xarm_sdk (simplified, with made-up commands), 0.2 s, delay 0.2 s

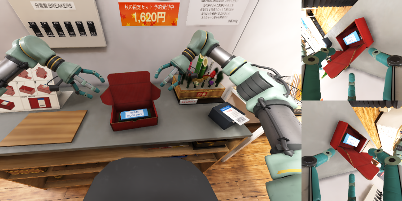R 560 -64 210, -25 65 -72, -9 73 68, 92, tips 0 -54 146, 46 27 147, -47 27 147. L 512 256 209, 0 -69 -72, -16 71 -68, 92, tips 0 55 146, 47 -27 147, -47 -27 147. Base. Head 0 42. Camera 110 1 498, 74 0 -67, 0 -100 0
right.set_servo_cartesian([559.8, -64.3, 210.2, 136.6, -7.1, -166.4])
right.set_gripper_position(551)
right.move_thumb(0.0, -54.1, 146.4)
right.move_index(46.4, 27.2, 146.9)
right.move_middle(-46.8, 27.3, 146.5)
left.set_servo_cartesian([512.2, 255.7, 208.7, -136.4, -6.6, -173.4])
left.set_gripper_position(552)
left.move_thumb(0.0, 54.7, 146.2)
left.move_index(46.9, -26.9, 147.0)
left.move_middle(-46.5, -27.0, 146.7)
base.move(0.0, 0.0, 0.0)
head.move(-0.1, 41.9)

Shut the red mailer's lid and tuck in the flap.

right.set_servo_cartesian([570.6, -49.2, 207.1, 136.5, -6.7, -166.8])
right.set_gripper_position(553)
right.move_thumb(0.0, -54.1, 146.6)
right.move_index(46.7, 27.5, 147.0)
right.move_middle(-47.1, 27.4, 146.5)
left.set_servo_cartesian([519.8, 248.5, 206.2, -136.5, -6.4, -173.2])
left.set_gripper_position(551)
left.move_thumb(0.0, 54.6, 146.3)
left.move_index(47.2, -27.0, 147.0)
left.move_middle(-46.7, -27.0, 146.8)
base.move(0.0, -0.1, 0.0)
